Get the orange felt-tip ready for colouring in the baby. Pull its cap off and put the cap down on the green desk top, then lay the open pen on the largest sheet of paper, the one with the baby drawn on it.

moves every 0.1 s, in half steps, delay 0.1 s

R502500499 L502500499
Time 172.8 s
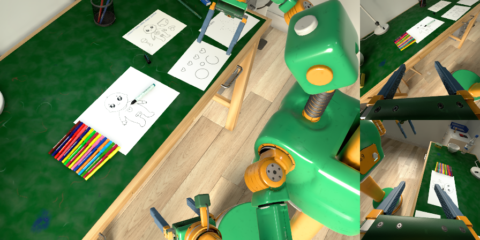C555 R531702459462558428409491541080e595691485 L500718345462563568592516536080e559716304

L496502507500496500500
L483504521499488498500
L468506535500478494500
L453508549499466490500
L441512561501456487500
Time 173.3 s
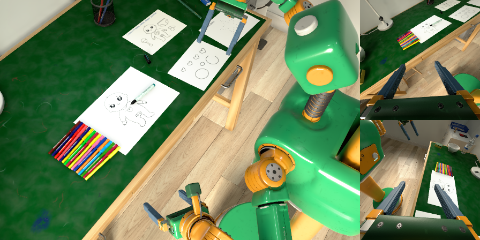C555 R531702459462558428409491541080e595691485 L493719352455566560585512551080e557712304

L434516565503448487494e449458495
L433518567503444489500e419454505
L433518569503442489489
L435518569506440490500
L433518567508440492484
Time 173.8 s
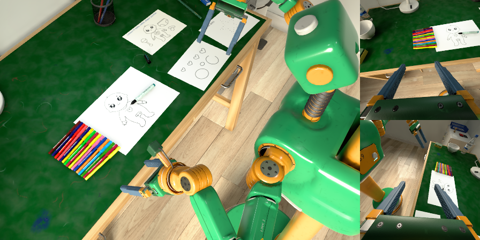C555 R531702459461558428409491541080e595691485 L474725371440573533549501587069e531700308

L433518567510440491500
L433522569511440493494
L436528570511440495500
L438534570511440495495
L441540567509448496500
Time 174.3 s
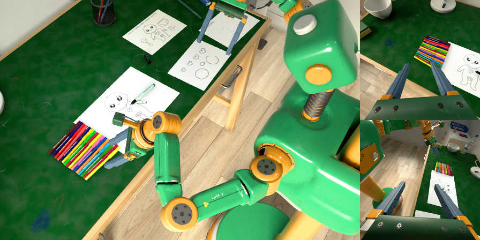C555 R531702459461558428409491541080e596691485 L454734392438578501489490599053e503704341

L444546564508456498497e479510609
L456546553506468500500
L465544540505480503500
L477540529505490503500
L486532518
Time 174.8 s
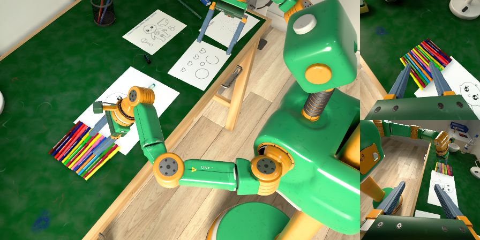C555 R531702459462558428409491541080e596691485 L444746404441580490467488594050e500707364

L492520508
hold
hold
hold
L502500499
L499500496500498500474
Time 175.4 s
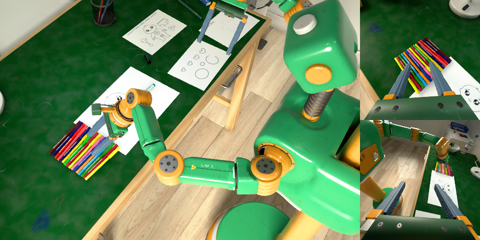C555 R531702459462558428409491541080e596691485 L443749405440579491468486594050e501708365

L486504487501492498500
L476508477503488497500
L469512475503488497500
L469518475501490498500
L478524481500494500500
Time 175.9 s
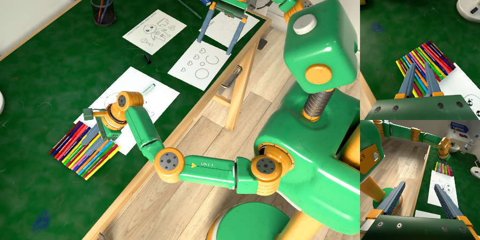C555 R531702459462558428409491541080e596691485 L437751401443581487459486590024e501708368

L491528488
L498526494
L502522499
L505512505
L511506510
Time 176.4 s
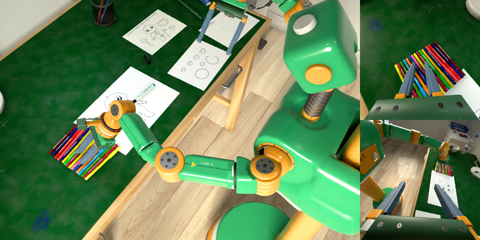C555 R531702459462558428409490541080e596691485 L435758399443581485458486590025e502710368

L516506521
L522506529
L526506535
L523506533
L520506528
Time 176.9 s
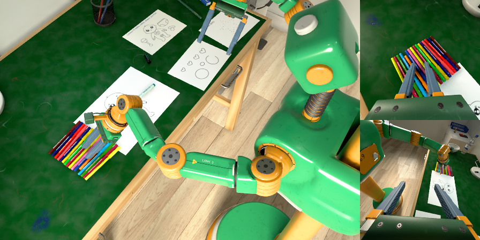C555 R531702459462558428409491541080e595691485 L439758405442580485458487590025e503711373

L516506521
hold
L505506503
hold
hold
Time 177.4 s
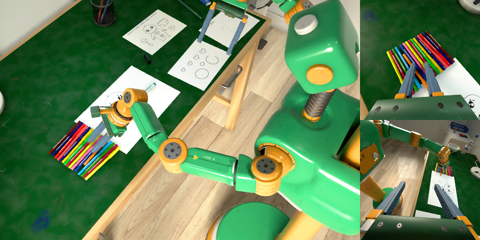C555 R531702459462558428409491541080e595691485 L441758409442580485458487590025e503711374

L505498503503498497495
L508494506507494494500
L514492513518482489500
L526492520529472484500
L534496526534466481500
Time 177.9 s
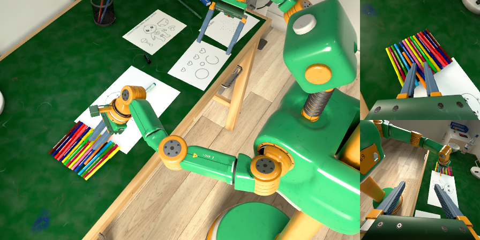C555 R531702459462558428409491541080e596691485 L444757412451587489446480582020e504709377

L534500528534462481500
L535502530536460478500
L532504529534464479500
L523510519523476486500
L514516507511488495500
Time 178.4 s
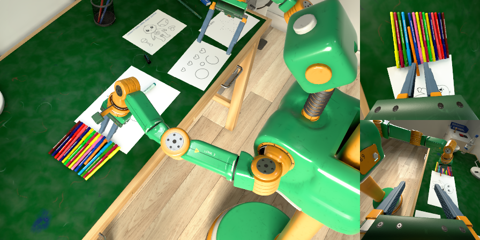C555 R531702459462558428409491541080e596691485 L452757420468595502420472553020e505707380

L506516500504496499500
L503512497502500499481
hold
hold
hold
